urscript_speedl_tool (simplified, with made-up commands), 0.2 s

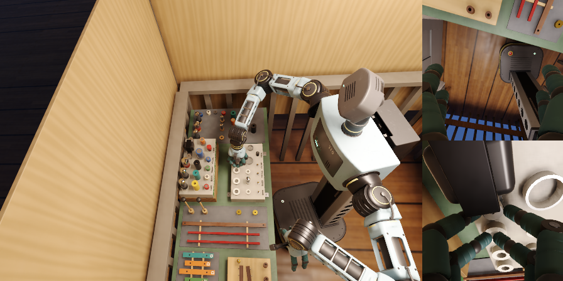R -17 1279 625, -5 98 -21, 97 0 -25, 24, tips 18 -20 130, 19 20 130, -19 8 127, -19 -9 127. L 168 1056 167, 0 100 0, -19 0 98, 112, tips 19 66 131, 19 -66 131, -19 -66 131, -19 66 131. Base. Camera 2176, -10 85 51, 99 12 0

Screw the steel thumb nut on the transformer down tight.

right: speedl(in_tool([0.000, 0.016, 0.004, -0.21, 0.00, -0.93]), a=5)
right: rq_move(181)
right: set_thumb([0.000, -0.012, 0.005])
right: set_index([0.000, 0.002, 0.004])
right: set_middle([0.000, 0.047, 0.015])
right: set_ring([0.000, -0.047, 0.015])
left: speedl(in_tool([0.000, 0.000, 0.000, 0.00, 0.00, 0.00]), a=5)
left: rq_move(0)
left: set_thumb([0.000, 0.000, 0.000])
left: set_index([0.000, 0.000, 0.000])
left: set_middle([0.000, 0.000, 0.000])
left: set_ring([0.000, 0.000, 0.000])
set_base([0.000, 0.000, 0.00])
